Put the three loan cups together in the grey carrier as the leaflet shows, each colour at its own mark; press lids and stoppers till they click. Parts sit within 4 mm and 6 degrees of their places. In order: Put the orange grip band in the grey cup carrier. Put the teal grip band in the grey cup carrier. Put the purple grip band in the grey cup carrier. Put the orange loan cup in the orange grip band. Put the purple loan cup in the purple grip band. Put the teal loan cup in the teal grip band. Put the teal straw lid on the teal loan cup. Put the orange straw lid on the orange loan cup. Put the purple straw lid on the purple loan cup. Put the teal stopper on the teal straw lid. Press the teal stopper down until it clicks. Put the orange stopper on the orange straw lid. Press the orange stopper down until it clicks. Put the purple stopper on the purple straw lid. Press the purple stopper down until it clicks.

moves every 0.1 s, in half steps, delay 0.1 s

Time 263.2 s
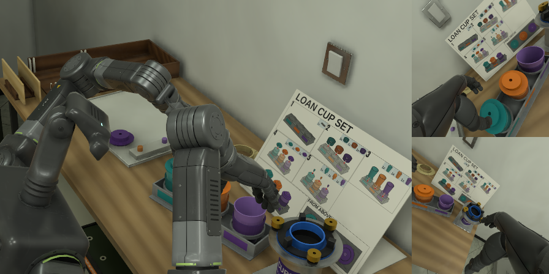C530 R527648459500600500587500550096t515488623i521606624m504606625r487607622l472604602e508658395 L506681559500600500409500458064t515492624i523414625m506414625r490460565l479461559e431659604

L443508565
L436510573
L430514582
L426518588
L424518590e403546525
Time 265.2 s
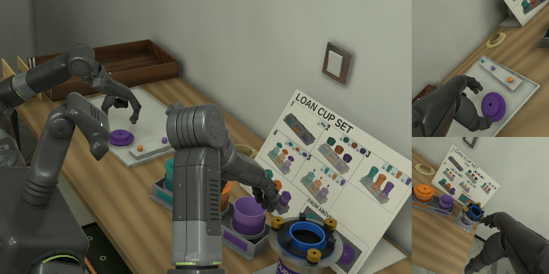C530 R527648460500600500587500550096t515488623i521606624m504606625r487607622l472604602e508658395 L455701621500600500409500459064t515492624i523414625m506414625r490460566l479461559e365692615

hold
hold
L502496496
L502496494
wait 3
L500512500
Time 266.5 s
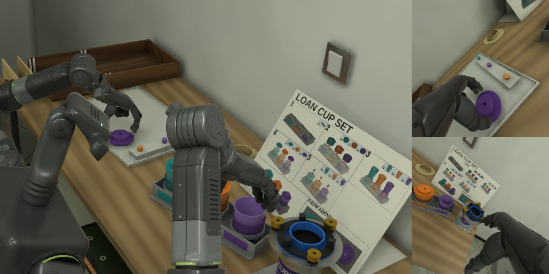C530 R527648460500600500587500550096t515488623i521606624m504606625r487607622l472604602e508658395 L456709621500600500409500458064t515492624i523414625m506414625r490460566l479461559e363694614

L498510498
hold
L500498498
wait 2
Lt500493500i500506500m500505500
Lt500488500i500511500m500511500
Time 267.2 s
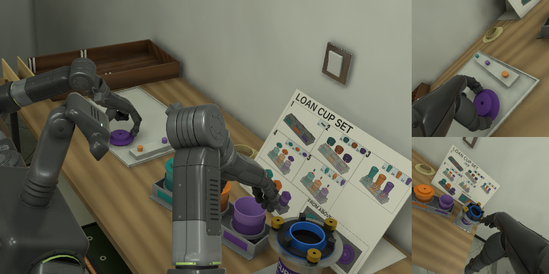C530 R527648460500600500587500550096t515488623i521606624m504606625r487607622l472604602e508658395 L456711621500600500409500458063t515492624i523414625m506414625r490460566l479461559e362695613

Lt500488500i500512500m500512500
Lt500499500i500501500m500501500
Lt500492499i500502499m500501499r500500499l500500499
Lt501483497i499505499m500505498r500500497l500500497
Lt501480497i499509499m500508498
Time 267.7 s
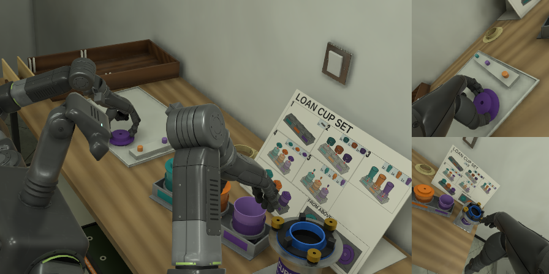C530 R527648460500600500587500550096t515488623i521606624m504606625r487607622l472604602e508658395 L456711621500600500409500458048t515484624i524422625m506421625r490460566l479461559e362695613

Lt501482497m500509498r500500497l501500497
L498488498t501481497i499512499m500511498r500500497
L500468498l501499498
L506450492r500500497l500500498
L511440483t502480496l500500498
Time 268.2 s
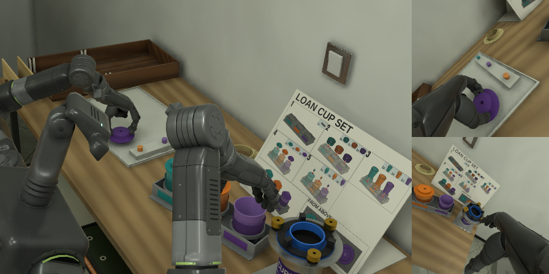C530 R527648460500600500587500550096t515488623i521606624m504606625r487607622l472604602e508658395 L456707621500600500409500458045t515483624i524423626m506422625r490460561l479460555e363694613

L523434471i499510498r500499497l500500498
L536428456e561460517
L551428443e575448516
L559434431r500499499l500499499
L566444423
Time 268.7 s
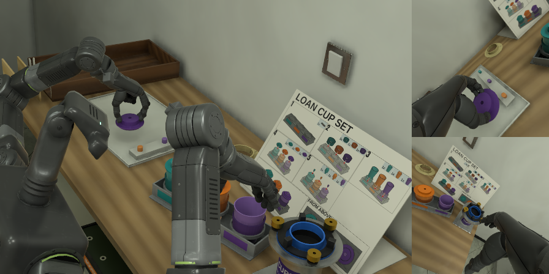C530 R527648460500600500587500550096t515488623i521606624m504606625r487607622l472604602e508658395 L463692612500600500409500458045t515483624i524423625m506423625r490459557l479460552e376686618

L572448418
L572458416r499499499l500499499
L572462414e595442485
L574468414e591442477
L574472416
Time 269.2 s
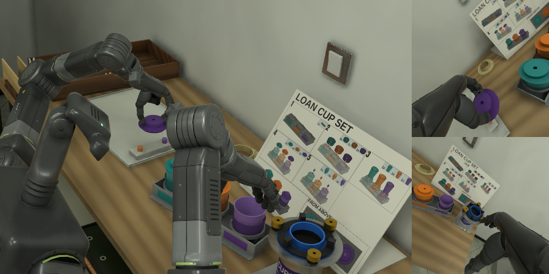C530 R527648460500600500587500550096t515488623i521606624m504606625r487607622l472604602e508658395 L481681592500600500409500458045t515483624i524423625m506423625r490458556l478458551e401672617

L572478418
L568480420
L566484423
L566486423e576464452
L568490420e573466446
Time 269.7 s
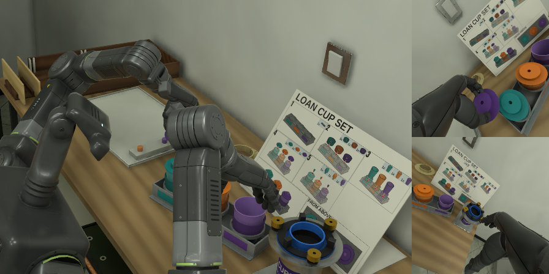C530 R527648459500600500587500550096t515488623i521606624m504606625r487607622l472604602e508658395 L502675568499600500409500458045t515483624i524423625m506423625r490458556l478458551e424660608

L570490418
L574494414
L576496414
L572500416
L570502418e566488421
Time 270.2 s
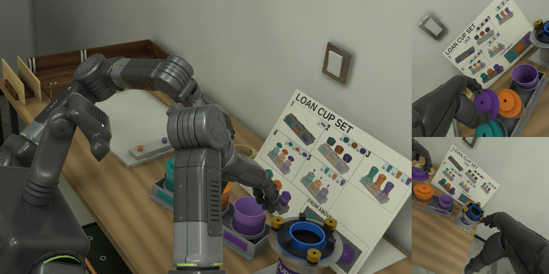C530 R527648459500600500587500550096t515488623i521606624m504606625r487607622l472604602e508658395 L521674547499600500409499458045t515483624i524423625m506423625r490458556l478458551e444653591

L568506420e560490417
L564508425e554498419
L559510433e548504423
L549508443e532496430
L536506456e519490443
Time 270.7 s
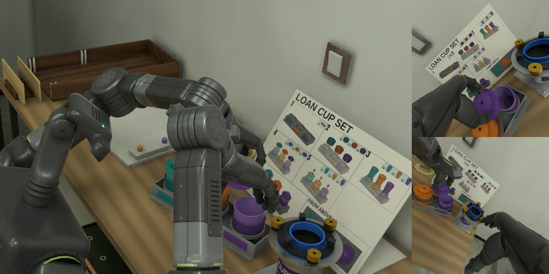C530 R527648459500600500587500550096t515488623i521606624m504606625r487607622l472604602e508658395 L538676527499600500409499458045t515483624i524423625m506423625r490458556l478458551e459652570

L523504471
L511502483
L506502494
hold
hold
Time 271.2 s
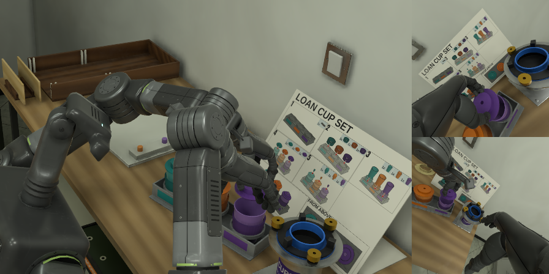C530 R527648459500600500587500550096t515488623i521606624m504606625r487607622l472604602e508658395 L543678521500600500409500458045t515483624i524423625m506423625r490458556l478458551e462651561

L498496500
hold
hold
L496498500
hold
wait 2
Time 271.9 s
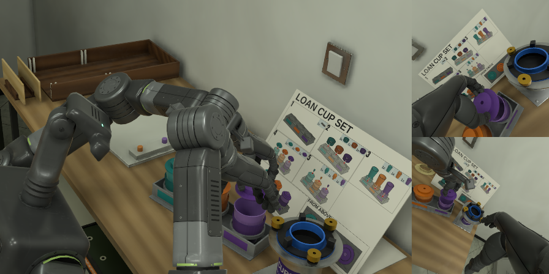C530 R527648459500600500587500550096t515488623i521606624m504606625r487607622l472604602e508658395 L543677521500600500409500458045t515483624i524423625m506423625r490458556l478458551e462651561

hold
hold
hold
hold
L494498504
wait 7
L498508496
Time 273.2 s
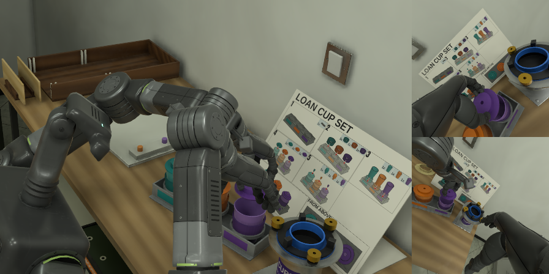C530 R527648459500600500587500550096t515488623i521606624m504606625r487607622l472604602e508658395 L543678521500600500409500458045t515483624i524423625m506423625r490458556l478458551e462651562

L500522494
L500534496
L498538500
L496534502
L496526502
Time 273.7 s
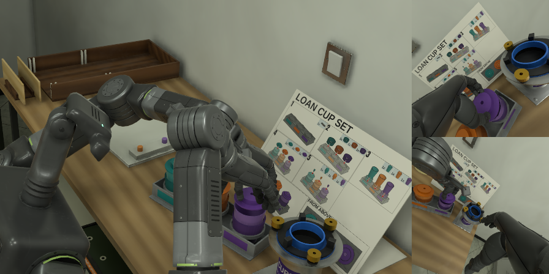C530 R527648459500600500587500550096t515488623i521606624m504606625r487607622l472604602e508658395 L543684520500600500409500458045t515483624i524423625m506423625r490458556l478458551e463653563

L498518500
L498512500
L498510500e500502500
L496510502
L496514500
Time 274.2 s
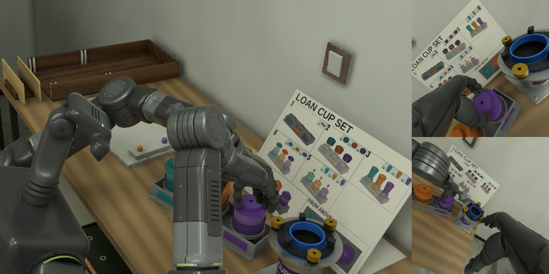C530 R527648459500600500587500550096t515488623i521606624m504606625r487607622l472604602e508658395 L543689521500600500409500458045t515483624i524423625m506423625r490458556l478458551e464655565

L498518500
L498522500
L498524500
L498526500
hold
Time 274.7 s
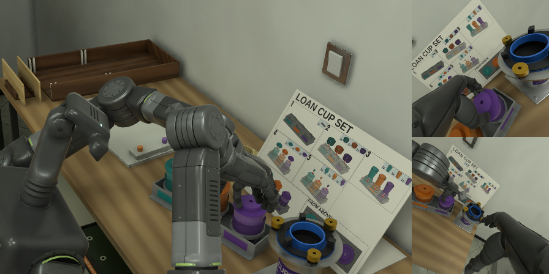C530 R527648459500600500587500550096t515488623i521606624m504606625r487607622l472604602e508658395 L543690521501600499409501458045t515483624i524423625m506423625r490458556l478458551e464655565

hold
L498512498t500490498i499505499m500505499
L498498498t500499500i500499500m500500501
L498496498t500501500m500499500
Lt500501500i500498500m500498500
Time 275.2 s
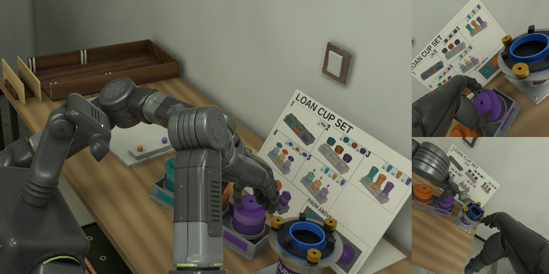C530 R528649459499600500587501550096t515488623i521606624m504606625r487607622l472604602e508658396 L544690521500600500409500458048t515485624i524422625m506422625r490458556l478458551e464656565

L494494500t500501500i500498500m500498500
L494490500t500502500i500497500m500497500
L496474500t500507500i500493500m500493500r500500503l500501503
L496458504r500501504
L495452524r501503504l501502506
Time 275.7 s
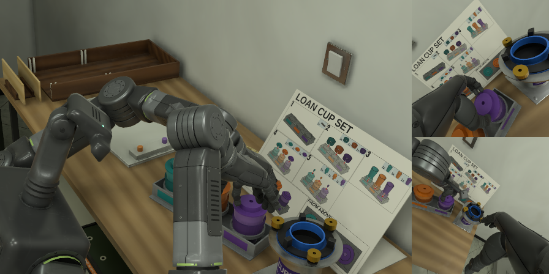C530 R527648459500600500587500550096t515488623i521606624m504606625r487607622l472604602e508658396 L543687521500600500409500458059t515490624i524416625m506416625r490458558l478459552e464655564

L493458550r500501505l501501503e483486519
L488468581r500500504l500500503e476492543
L485478599r500499503l500500502e471500560
L482488609r500500502e467508568
L480492615r500500502l501500501e464512570
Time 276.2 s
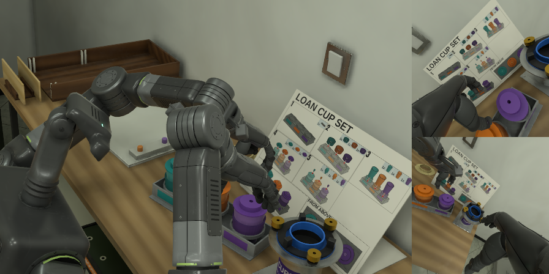C530 R527648459500600500587500550096t515488623i521606624m504606625r487607622l472604602e508658395 L542678538500600500409500458064t515492624i524414625m506414625r490459564l478460558e458652572

L476496615l501500501e460516570
L472498616r500500501e455518568
L468504614l500501501e455520564
L466506614e453524562
L460508612e447524561
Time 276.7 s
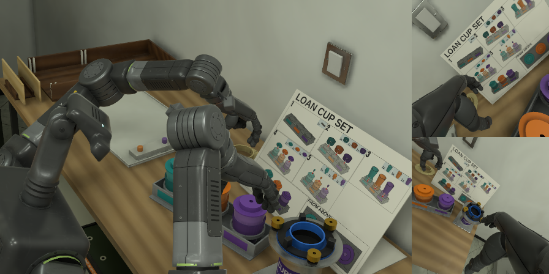C530 R527648459500600500587500550096t515488623i521606624m504606625r487607622l472604602e508658395 L536678564500600500409500459064t515492624i524414625m506414625r490460566l479461559e447656590

L456512610e445524557
L451516607
L447518605
L443522601
L441526601
